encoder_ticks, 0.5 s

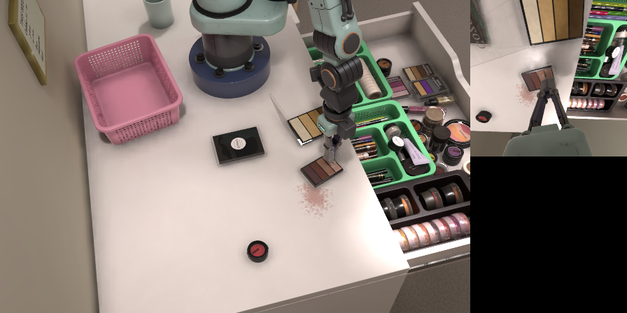R joints -43 40 1 122 1 18 3, 232 221 43, 0 0 -100, -65 76 0, 0. Camera 791 193 799, -57 -15 -81, -15 99 -8
1562,2505,2060,3437,2055,2252,2079,0

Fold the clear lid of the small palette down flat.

1563,2556,2060,3427,2056,2211,2077,0
